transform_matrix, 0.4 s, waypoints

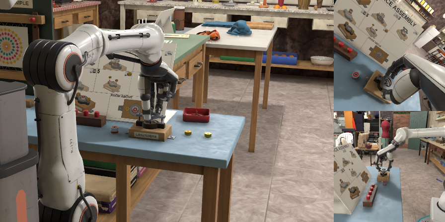R 564 103 876, 0 0 -100, 96 29 0, 46, tips 21 31 177, 33 99 178, 9 99 178, -14 60 80, -31 60 72. Base. Camera -699 -724 1334, 82 50 -29, 53 -85 3
matrix: -0.291 0.957 0.002 0.564 0.957 0.291 -0.004 0.103 -0.005 0.001 -1.000 0.876; gripper: 0.046; thumb: 0.021 0.031 0.177; index: 0.033 0.099 0.178; middle: 0.009 0.099 0.178; ring: -0.014 0.060 0.080; little: -0.031 0.060 0.072
base: 0.000 0.000 0.000

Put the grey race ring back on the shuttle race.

matrix: -0.291 0.957 0.002 0.563 0.957 0.291 -0.004 0.103 -0.004 0.001 -1.000 0.865; gripper: 0.032; thumb: 0.022 0.046 0.174; index: 0.032 0.092 0.177; middle: 0.009 0.092 0.176; ring: -0.015 0.060 0.080
